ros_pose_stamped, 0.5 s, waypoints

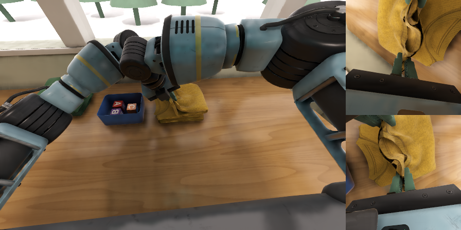R 553 -34 110, 28 -41 -87, 3 -90 43, 7. L 661 -21 110, 11 -59 -80, -4 80 -59, 8. Base. Head -5 50. Camera 218 -7 414, 64 -6 -77, -9 -100 0
right_pose: {position: {x: 0.5532, y: -0.0342, z: 0.1104}, orientation: {x: 0.965, y: 0.046, z: 0.137, w: 0.218}}
right_gripper: {position: 0.0073}
left_pose: {position: {x: 0.6609, y: -0.0213, z: 0.1101}, orientation: {x: -0.035, y: 0.949, z: -0.311, w: 0.048}}
left_gripper: {position: 0.0078}
base: {forward: 0.0000, left: 0.0000, turn_left: 0.000}
head: {pan: -0.089, tilt: 0.874}

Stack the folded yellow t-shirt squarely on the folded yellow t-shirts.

right_pose: {position: {x: 0.5518, y: -0.0108, z: 0.0901}, orientation: {x: 0.955, y: 0.051, z: 0.138, w: 0.258}}
right_gripper: {position: 0.0043}
left_pose: {position: {x: 0.6593, y: 0.0024, z: 0.0901}, orientation: {x: -0.035, y: 0.939, z: -0.339, w: 0.049}}
left_gripper: {position: 0.0080}
base: {forward: 0.0001, left: 0.0002, turn_left: 0.000}
head: {pan: -0.088, tilt: 0.869}
